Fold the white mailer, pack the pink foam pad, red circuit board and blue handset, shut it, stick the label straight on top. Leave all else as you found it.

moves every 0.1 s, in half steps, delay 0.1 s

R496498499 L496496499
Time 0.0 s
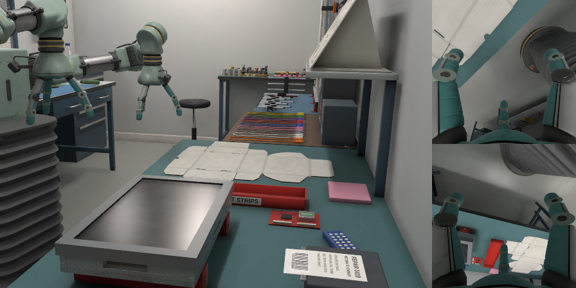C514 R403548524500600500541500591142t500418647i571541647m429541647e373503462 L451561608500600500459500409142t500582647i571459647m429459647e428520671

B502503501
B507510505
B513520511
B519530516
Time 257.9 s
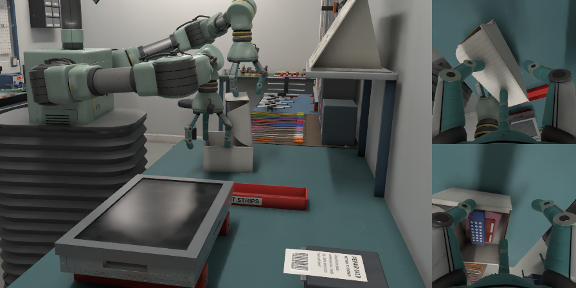C514 R496577576501600502408500539106t500438647i553530647m447531647e478522507 L523541600505600500600495497074t500545647i539477646m462477647e486499659

Rt500505500 Li499502500
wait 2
R495490509494500500500m505498501 L505506504500498506500i499501501
R496468507494498500500 L509512507501498511500
R497456482505474505500 L507516506500498515500
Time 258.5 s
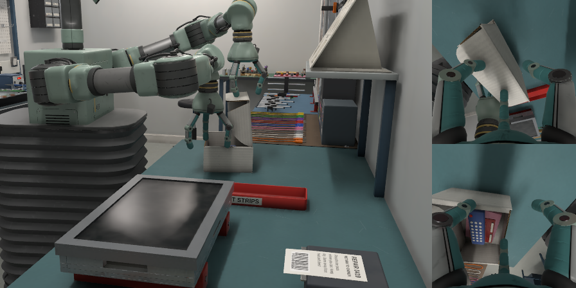C514 R496576576500600502408500540105t500439646i553530647m448530647e478521507 L523542600504600500600496497073t500545647i539478646m461478646e486499659

R502456449518448509500t500499500m498501499 L498516506500498516500
R517476432525432509500t500496500m496502499 L491514502500500516500
R532494436522430502500 L486514498500500515500i504501501
R547510451518432497500 L485514500499500510500
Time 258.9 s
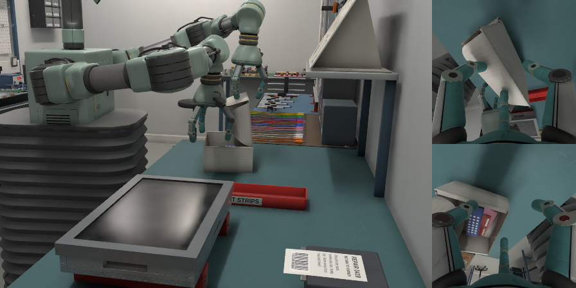C514 R496570571496600507402494520102t500442647i553530647m450529647e474518499 L523544601494600500600506499072t500545647i535478646m460478646e487500656

R555518459514434494500 L484514504i503501500m500500501
R557520460513434491500m499500500 L482514505499500504500
R555518457513434491500 L482514505
R554516457513434491500 L482514503499500502500i503500500
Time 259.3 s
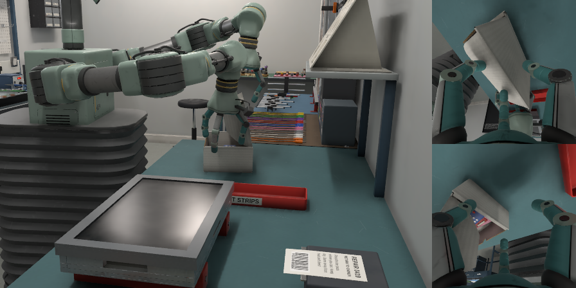C514 R507573560491598517405497470105t500439647i553530647m448531647e471520494 L520546600487599500599513498073t500545647i538478647m461477647e487501657

R555520459513434491500 L482514503m501501500
R559524473513432489500 L481516503
R565530489516432488500 L479516502501500498500m501502500
R572536501517430484500 L478518504501500496500i500501501
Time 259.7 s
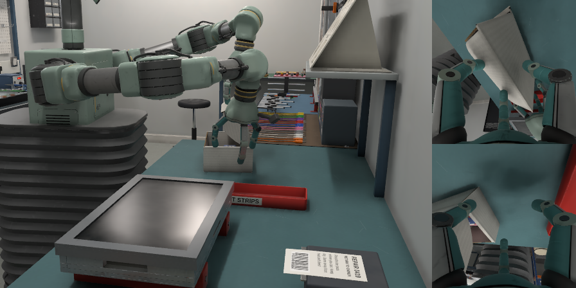C514 R518577553488597521426506433106t500439647i553530647m447531647e471521494 L516549600486599500599514498075t500545647i540478646m461477647e488504660

R571540514517432484500 L478518504i499501501m501502500
R543530545510456488500 L479516502
R508516575504484495500 L479516502501500498500i498501500
R478504571 L474524503500500492500
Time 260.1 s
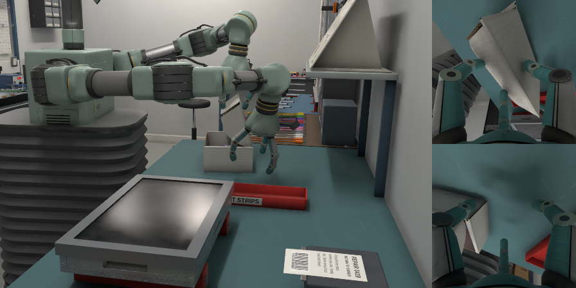C514 R530584556486596526460519410106t500439647i553530647m447531647e477525504 L513552600488599500599512498075t500545647i541478647m461477647e488506662

R464498546 L470534502500500485500
R474496520500502500500 L466542501499500481500t500498500i498501499m501502499
R488496505500502500500 L466544501499500481500t500498500m502503499
L468546502499500473500t500495500i493504499m506505499
